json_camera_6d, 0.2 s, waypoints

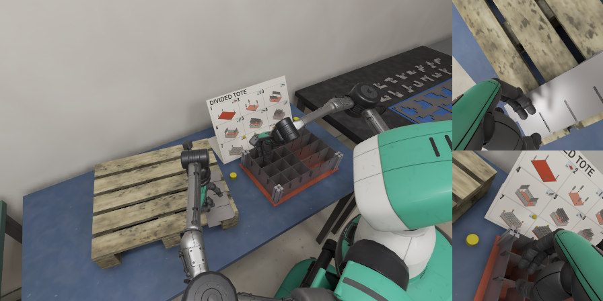R 146 20 931, 4 74 68, -31 -63 71, 13, tips 15 32 124, 24 61 125, 6 61 125, -10 40 66, -22 39 60. L -38 159 806, 62 38 69, 69 -69 -24, 27, tips 15 -26 124, 24 -67 126, 6 -68 125, -10 -40 66, -21 -39 60. Base. Camera 858, -1 -69 -72
{"right": {"position": [0.146, 0.020, 0.931], "rotation": [-0.949, 0.242, -0.202, -0.312, -0.633, 0.708], "gripper": 0.013, "thumb": [0.015, 0.032, 0.124], "index": [0.024, 0.061, 0.125], "middle": [0.006, 0.061, 0.125], "ring": [-0.010, 0.040, 0.066], "little": [-0.022, 0.039, 0.060]}, "left": {"position": [-0.038, 0.159, 0.806], "rotation": [-0.380, -0.617, 0.689, 0.688, -0.686, -0.235], "gripper": 0.027, "thumb": [0.015, -0.026, 0.124], "index": [0.024, -0.067, 0.126], "middle": [0.006, -0.068, 0.125], "ring": [-0.010, -0.040, 0.066], "little": [-0.021, -0.039, 0.060]}, "base": [0.000, 0.000, 0.000]}

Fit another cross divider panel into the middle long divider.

{"right": {"position": [0.091, 0.030, 0.919], "rotation": [-0.949, 0.238, -0.207, -0.313, -0.635, 0.706], "gripper": 0.014, "thumb": [0.015, 0.032, 0.124], "index": [0.024, 0.061, 0.125], "middle": [0.006, 0.061, 0.125], "ring": [-0.010, 0.040, 0.066], "little": [-0.021, 0.039, 0.059]}, "left": {"position": [-0.051, 0.178, 0.786], "rotation": [-0.337, -0.627, 0.703, 0.587, -0.723, -0.364], "gripper": 0.027, "thumb": [0.015, -0.026, 0.124], "index": [0.024, -0.067, 0.126], "middle": [0.006, -0.068, 0.125], "ring": [-0.010, -0.040, 0.066], "little": [-0.021, -0.039, 0.060]}, "base": [0.000, 0.000, 0.000]}
